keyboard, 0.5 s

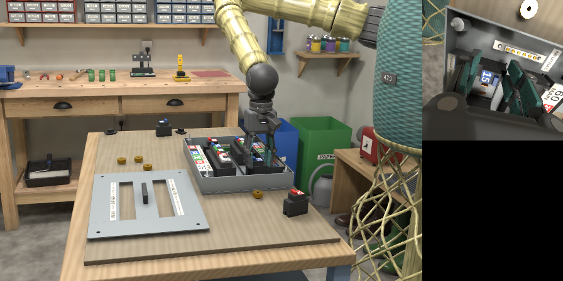R 143 445 1214, 1 100 1, -98 1 -20, 48. Base. Camera 528, 1 31 95, 100 -2 0

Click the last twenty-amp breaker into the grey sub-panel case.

> d9 r36 s25 k1 q2
